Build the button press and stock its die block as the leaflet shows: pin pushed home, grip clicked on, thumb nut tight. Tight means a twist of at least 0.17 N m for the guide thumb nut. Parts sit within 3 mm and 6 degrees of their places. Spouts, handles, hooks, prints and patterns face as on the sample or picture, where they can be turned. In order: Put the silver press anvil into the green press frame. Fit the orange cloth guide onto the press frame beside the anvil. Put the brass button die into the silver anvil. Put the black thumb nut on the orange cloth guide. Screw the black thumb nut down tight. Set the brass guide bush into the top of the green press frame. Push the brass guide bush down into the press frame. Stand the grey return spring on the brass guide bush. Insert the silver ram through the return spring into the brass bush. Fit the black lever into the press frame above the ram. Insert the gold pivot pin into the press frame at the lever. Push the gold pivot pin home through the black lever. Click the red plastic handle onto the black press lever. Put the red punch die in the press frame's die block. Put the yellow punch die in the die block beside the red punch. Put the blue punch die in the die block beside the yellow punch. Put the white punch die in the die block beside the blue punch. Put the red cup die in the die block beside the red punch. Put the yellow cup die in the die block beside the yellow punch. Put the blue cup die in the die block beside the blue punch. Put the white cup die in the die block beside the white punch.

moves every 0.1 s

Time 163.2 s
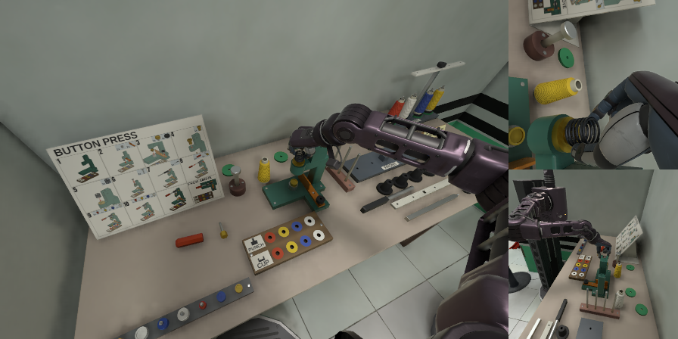C549 R535607356515593533409500542015t512520605i512556605m505538552r492535547l482535543e599562289

R500501499502500499500
R499503499
R499504499
R499504499
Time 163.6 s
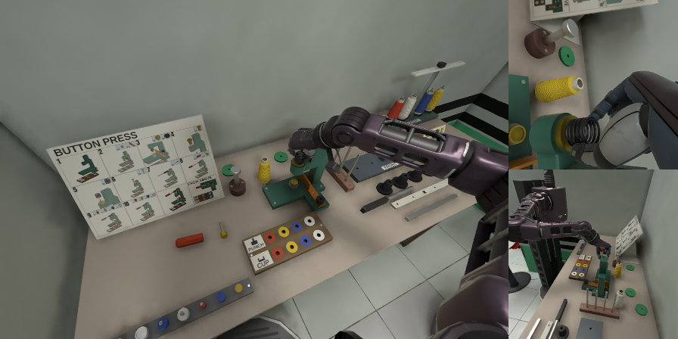C549 R535609356516593534409500542015t512520605i512556605m505538552r492535547l482535543e599563289

hold
hold
R499501499
hold
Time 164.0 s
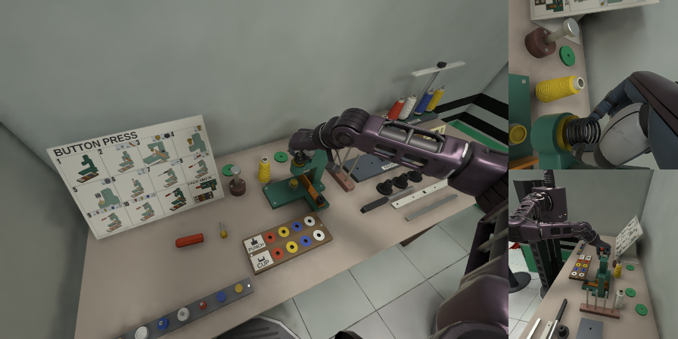C549 R535609356516593534409500542015t512520605i512556605m505538552r492535547l482535543e599563289

R499500499
Rt500508498i501492498r500501500
Rt500503500i500497500
Rt500499500i500501500r500499500
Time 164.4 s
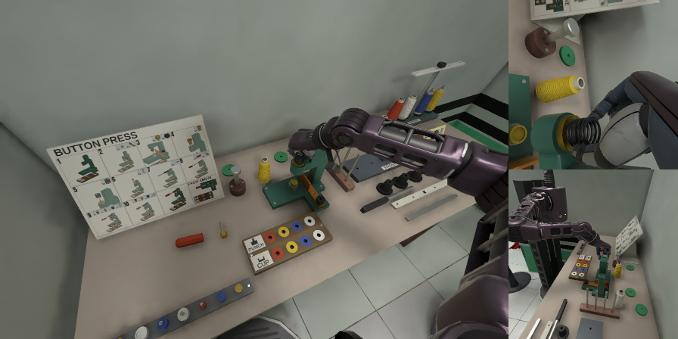C549 R535609356516593534409500542016t511520605i512557606m505538552r492536547l482535543e599563289

Rt500497500i500503500r500499500
Rt500495500i500505500
Rt501489500i500512500m500499504r500500503l501498502
Rt501492500i500510500m500498506r500499503l500499502
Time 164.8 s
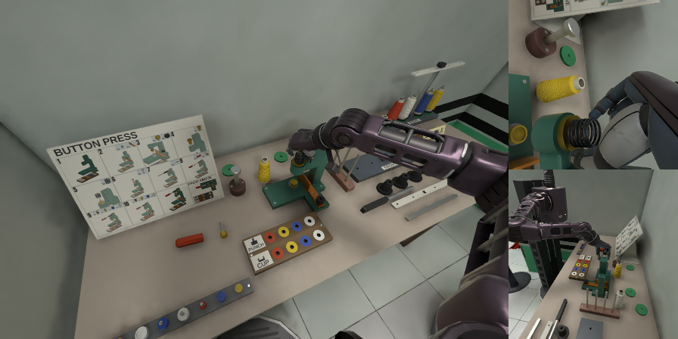C549 R535609356516593534409500542027t512512605i512566606m505537554r492535549l482534544e599563289

Ri500506500m500499507r500499506l500498504
Rm500500505l500500503
Rm500500504l500500502
R499499499m500500503r500500502l500500501
R498496498r500500502l500499503
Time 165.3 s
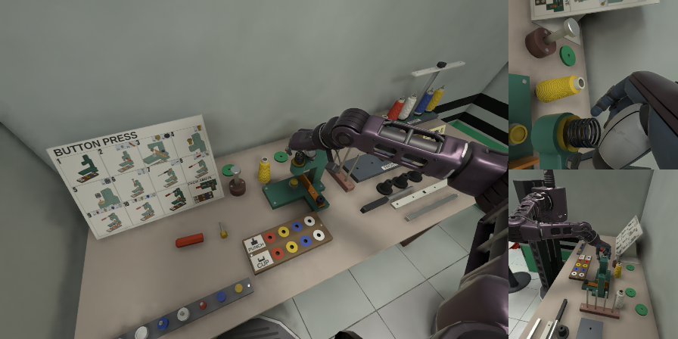C549 R535609356516593534409500542031t512509605i512569606m505536561r492534554l482534547e599563289

R497493496
R494489493
R489488490500499500500
R479488489499498500500
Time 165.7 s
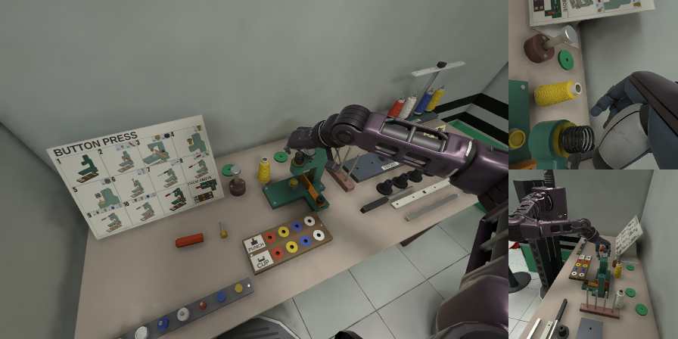C549 R533606354516593534409500542031t512509605i512569606m505536562r492534556l482532550e599562289

R469491490
R458496493499498500500
R450500496e471501527
R445503500499499501500
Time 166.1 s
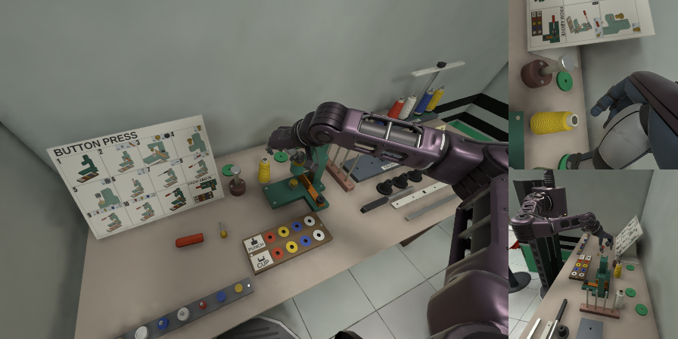C549 R518604351515593533408501539031t512509605i512569606m505536562r492534556l482532550e591562297

R443503502499499501500
R444504502
R445504502500499500500
R453508501500499500500
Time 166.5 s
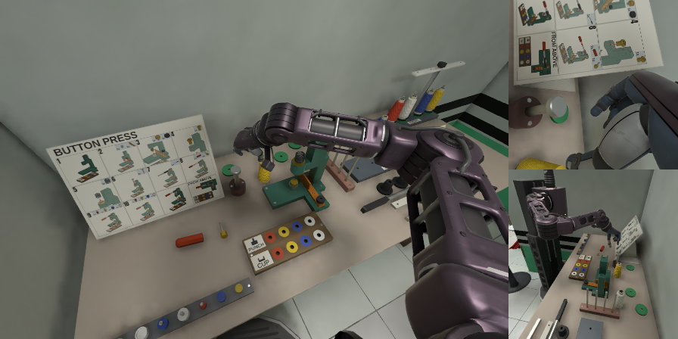C549 R496605352514594532408501538031t512509605i512569606m505536562r492534556l482533550e574564308

R463513501
R477518502500499501500
R487519503e490509502
R495516502
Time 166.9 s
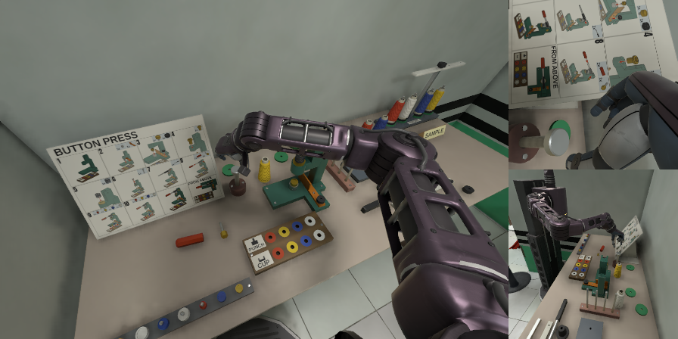C549 R485612353513594531407500537031t512509605i512569606m505536562r492534556l482533550e565568311

R498512501
hold
R499501499
hold
hold
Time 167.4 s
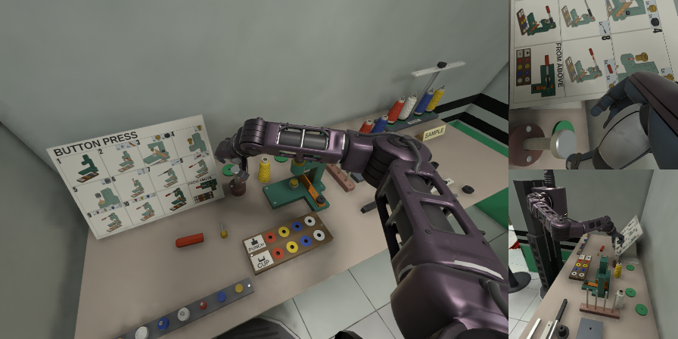C549 R484615353512594531407500537031t512509605i512569606m505536562r492534556l482533550e564570311

R500503500
R501507502
R501512504
R501516505
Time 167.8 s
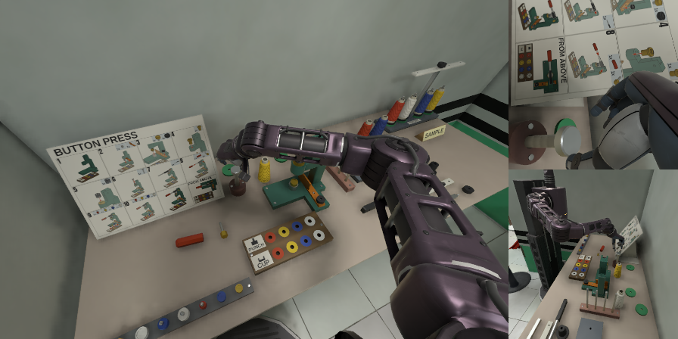C549 R485619355512594531407500537031t512509605i512569606m505536562r492534556l482533550e564571311

R501518504
R502517504
R501513503
R501508502
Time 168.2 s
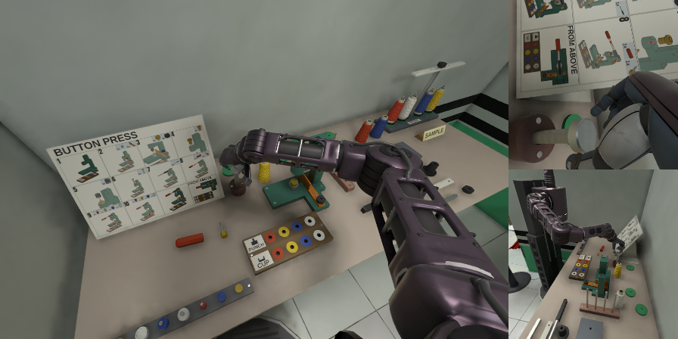C549 R486625357512594531407500537031t512509605i512569606m505536562r492534556l482533550e563575310

R500504500
R500501500
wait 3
Rt500505500i500496500
hold
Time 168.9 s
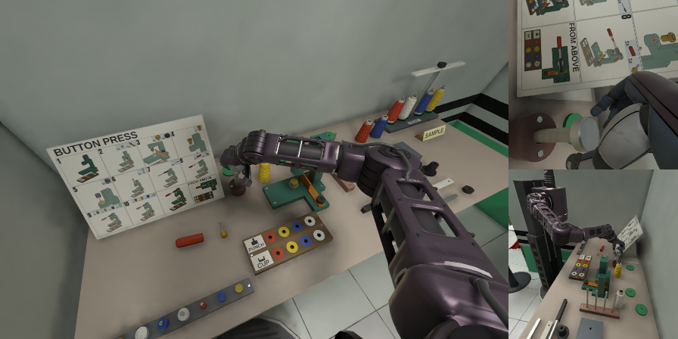C549 R486626357512594531407500537030t512510605i512568606m505536562r492534556l482533550e563575310

Rt500505500i500495500
Rt500504500i500494500
Rt500504500i500494500
Rt500504500i500493500
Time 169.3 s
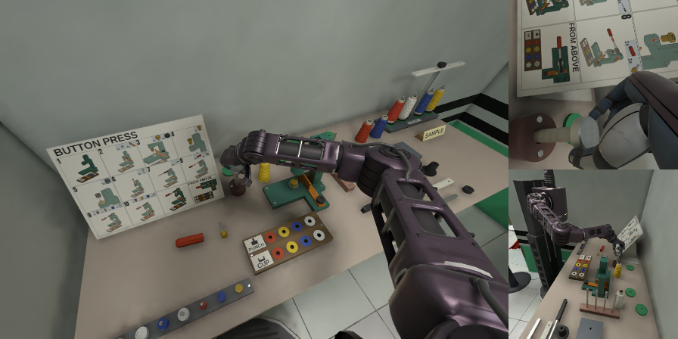C549 R486626357512594531407500537021t512515605i512562606m505536562r492534556l482533550e563575310

Rt500504500i500493500
Rt500501499i500497499
Rt500507498i501493498m500500499r500500499l501500499
Rt501513498i502489497m500500497r500500497l501500498
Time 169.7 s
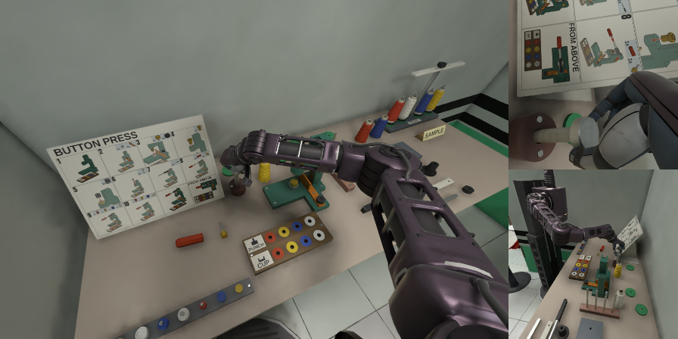C549 R486626357512594531407500537019t512516604i512559605m505536562r492534555l482532550e563575310

Rt501516497i502487497
Rm500500497l501500498
R499498499i502486496m500500497r500500498l501500498
R499496499r500500498
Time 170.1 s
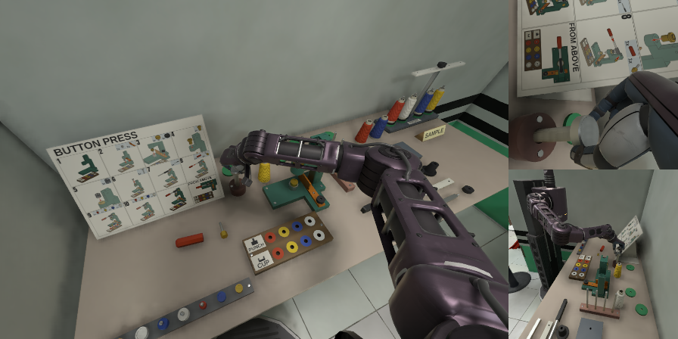C549 R486626357512594531407500537017t513518604i513559605m505536558r492534553l483533548e563575310

R499492499m500500497r500500498l500500498
R499487498
R501482498m500500497r500500498l500500498
R504477499
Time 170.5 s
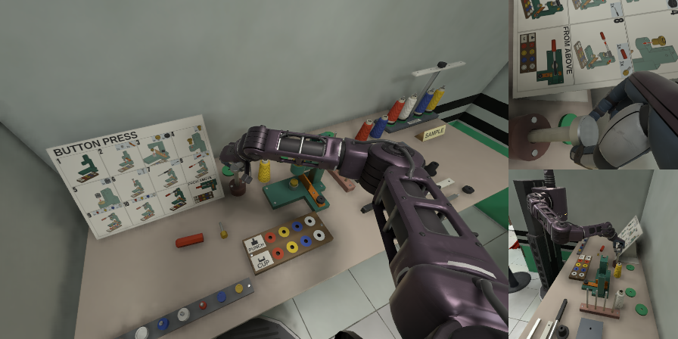C549 R486622357513594531407500537018t513517604i513558605m505536555r492533550l483533546e564573310

R510473500r499500498l500501498
R517469499m500501499r499501498e516481498
R525465499500501500500e523476495
R532463500
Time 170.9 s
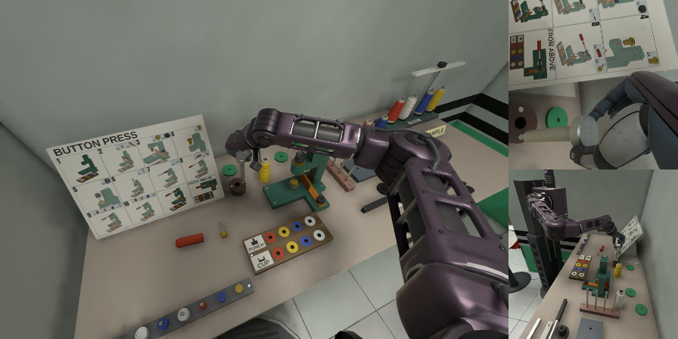C549 R493610357512594532407500538018t513517604i513558605m505537553r492534548l482534544e570566309

R538463500500502499500
R540464500500502499500
R541464499500502500500
R541466498500503500500
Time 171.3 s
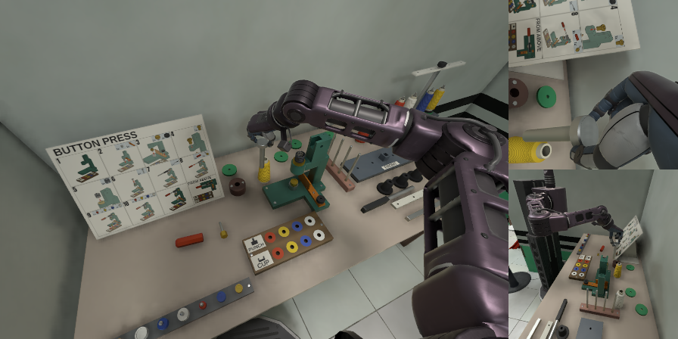C549 R509595358513594531408500540018t513517604i513558605m505537553r491534548l482534544e583558303

R542466498
R541466497500503500500
R539468496
R534475495500502499500
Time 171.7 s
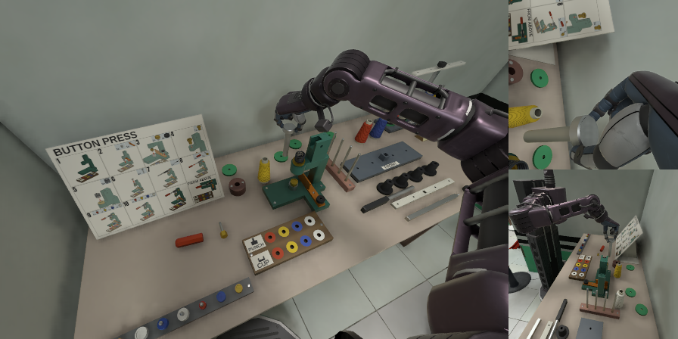C549 R526582357514594531410499543018t513517604i513558605m505537553r491534548l482534544e593553296

R526483496500502499500
R518493497
R510500498
R504504498
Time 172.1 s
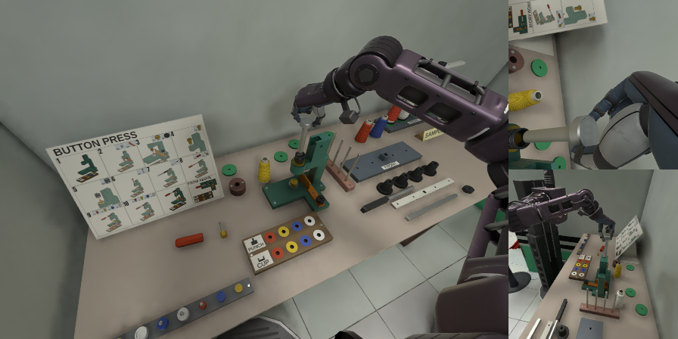C549 R534579356515594531411500545018t513517604i513558605m505537553r491534548l482534544e597552291

R500504499
hold
hold
hold
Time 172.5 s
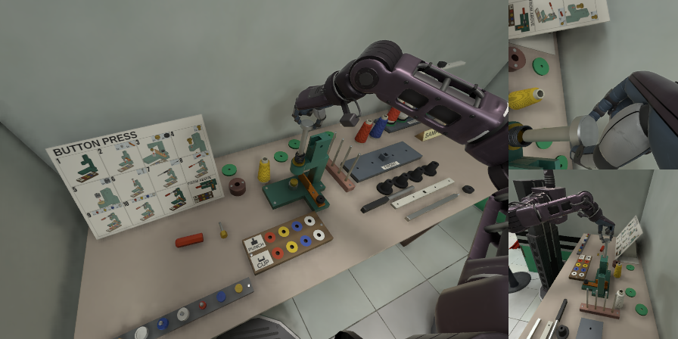C549 R535580356516594531411500545018t513517604i513558605m505537553r491534548l482534544e598553291

hold
hold
R499499498
hold
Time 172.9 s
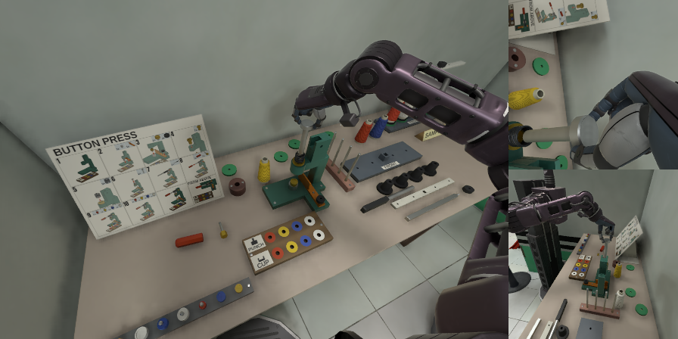C549 R535580356516594531411500545018t513517604i513558605m505537553r491534548l482534544e598553291

hold
hold
hold
R499499499
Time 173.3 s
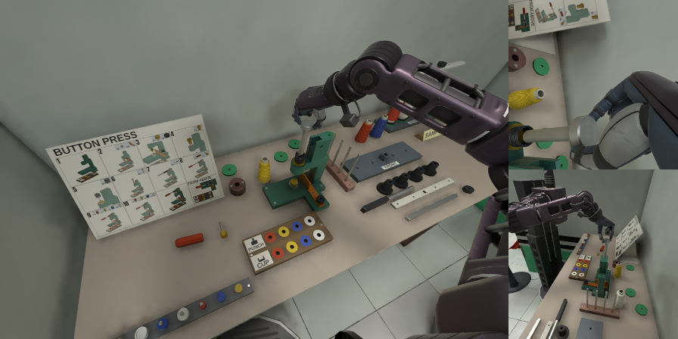C549 R535580356516594531411500545018t513517604i513558605m505537553r491534548l482534544e598553291

R499499500499500501500
R499500500
R499501500
R499503499
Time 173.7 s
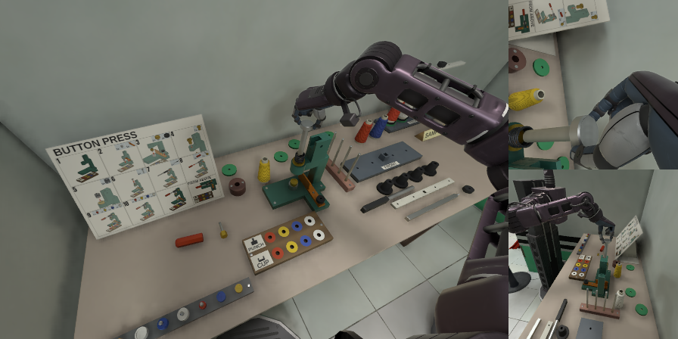C549 R535581356515594530411500545018t513517604i513558605m505537553r491534548l482534544e598553291

R499504498
R499504498
R499504499
R499505499e502500498
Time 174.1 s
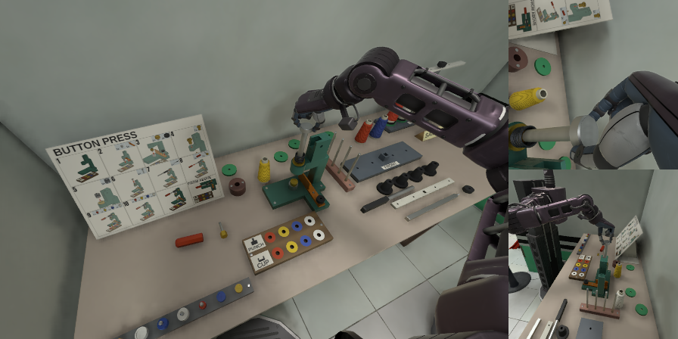C549 R535583356515594530411500545018t513517604i513558605m505537553r491534548l482534544e598554291

R499505499e502500498
R499505498e502501498
R499505498t502514497m500501499r500501499l500501499e501500498
R499505499e501501499
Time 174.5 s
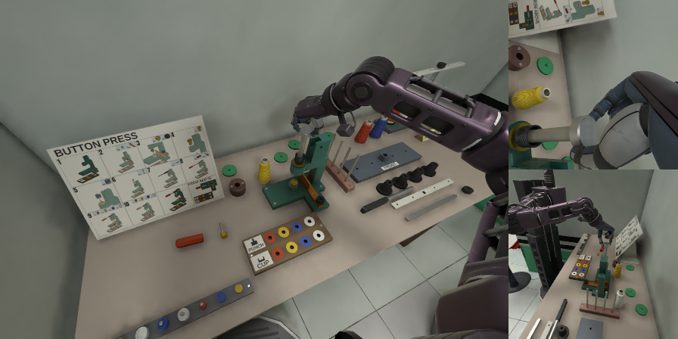C549 R535586356515594530411500545018t513517604i513558605m505538553r491534548l482534543e598555290

R499504499
R499505499
R499505499
R499505499
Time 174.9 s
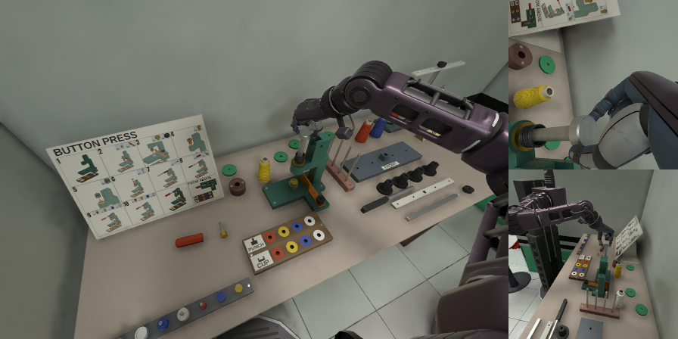C549 R535588356515594530411500545019t514517605i513558605m505538552r492535547l482535543e598555290

R499503498
hold
hold
hold
R499501499
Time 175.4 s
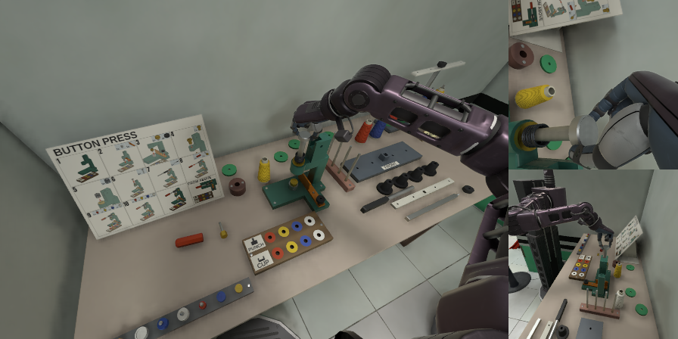C549 R535589356515594530411500545019t514517605i513558605m505538552r492535547l482535543e598556290

R499504499
R499507499
R499510499
R499514499
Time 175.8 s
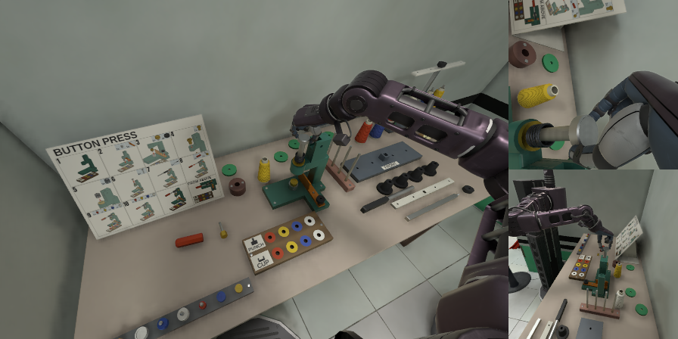C549 R535593356515594530411500545019t514517605i513558605m505538552r492535547l482535543e599557290

R499516499t500515497i502487497r500501500
R499517498
R499517498
R499516498
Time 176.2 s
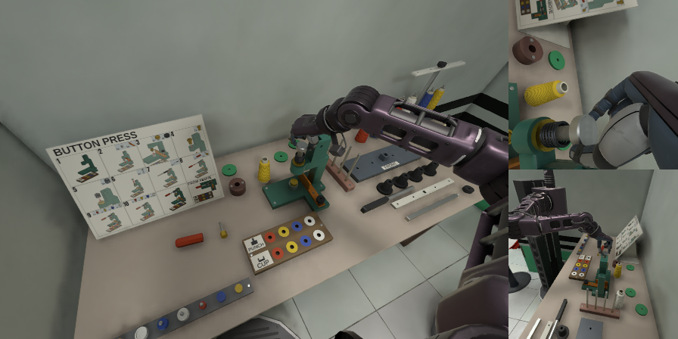C549 R535600356515594530411500545018t514518605i513559606m505538552r492536547l482535543e599560290

R499513499
R499509499
R499505499
R499502499
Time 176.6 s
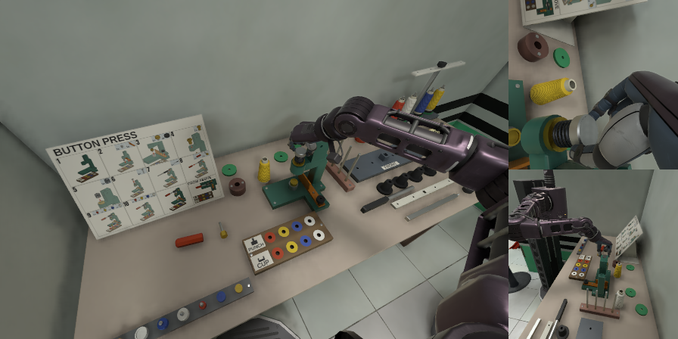C549 R535604356515594530411500545018t514518605i513559606m505538552r492536547l482535543e599562290

hold
hold
Rt500510498i501489498
R499498499t500503499i500496499
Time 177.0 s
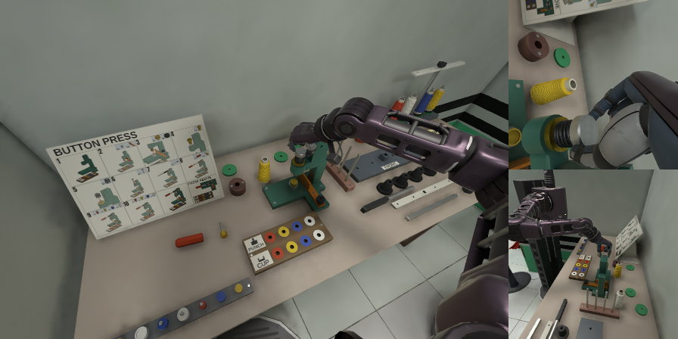C549 R535605356515594530411500545018t513518605i513559606m505538552r492536547l482535543e599562290

Rt500499500i500501500
R499497499t500497500i500503500
R498496498t500495500i500505500
R498494496t500491500i500510500m500499504r500500501l500500502
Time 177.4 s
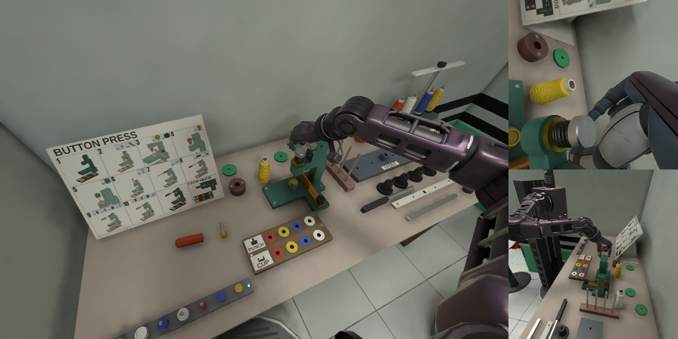C549 R535604356515594530411500545023t513515605i513562606m505538552r492536547l482535543e599561290

R497491493500499500500t500494500i500507500m500499505r500498505l500499503
R496487488500498500500t500497500m500498507r500499504l500498505
R495486480499495500500m500499506l500499503
R494488471499492500500r500500502l500500503
